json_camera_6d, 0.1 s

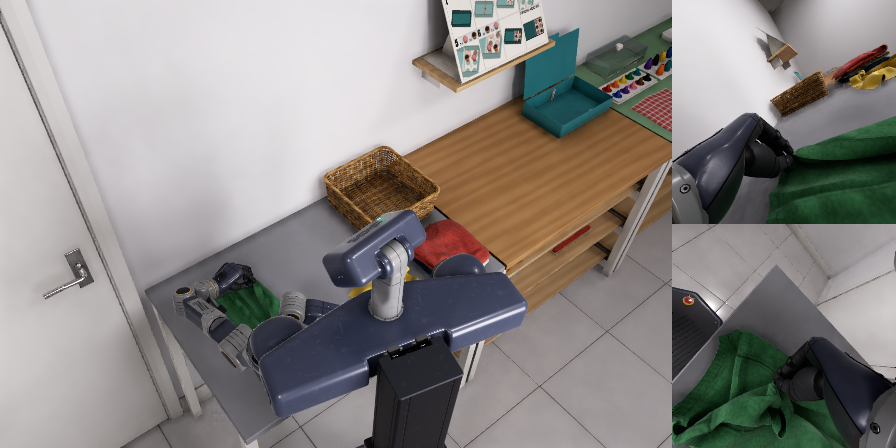R -143 377 1770, 24 40 88, -79 61 -7, 0, tips 14 43 124, 22 50 126, 5 48 124, -12 47 122, -28 49 110. L -267 181 1964, 48 26 84, -47 88 -1, 0, tips 14 -41 125, 21 -54 126, 3 -53 126, -13 -47 122, -27 -49 109. Base. Camera 2389, 0 -69 -73
{"right": {"position": [-0.143, 0.377, 1.770], "rotation": [0.571, 0.680, -0.461, -0.787, 0.613, -0.070], "gripper": 0.000, "thumb": [0.014, 0.043, 0.124], "index": [0.022, 0.050, 0.126], "middle": [0.005, 0.048, 0.124], "ring": [-0.012, 0.047, 0.122], "little": [-0.028, 0.049, 0.110]}, "left": {"position": [-0.267, 0.181, 1.964], "rotation": [0.739, 0.393, -0.547, -0.473, 0.881, -0.006], "gripper": 0.000, "thumb": [0.014, -0.041, 0.125], "index": [0.021, -0.054, 0.126], "middle": [0.003, -0.053, 0.126], "ring": [-0.013, -0.047, 0.122], "little": [-0.027, -0.049, 0.109]}, "base": [0.000, 0.000, 0.000]}

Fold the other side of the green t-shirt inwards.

{"right": {"position": [-0.142, 0.377, 1.770], "rotation": [0.570, 0.680, -0.461, -0.787, 0.613, -0.069], "gripper": 0.000, "thumb": [0.017, 0.065, 0.114], "index": [0.020, 0.036, 0.120], "middle": [0.005, 0.044, 0.122], "ring": [-0.012, 0.047, 0.122], "little": [-0.028, 0.049, 0.110]}, "left": {"position": [-0.266, 0.181, 1.964], "rotation": [0.739, 0.393, -0.547, -0.473, 0.881, -0.006], "gripper": 0.000, "thumb": [0.017, -0.065, 0.114], "index": [0.020, -0.039, 0.120], "middle": [0.005, -0.046, 0.122], "ring": [-0.012, -0.048, 0.121], "little": [-0.027, -0.049, 0.109]}, "base": [0.000, 0.000, 0.000]}
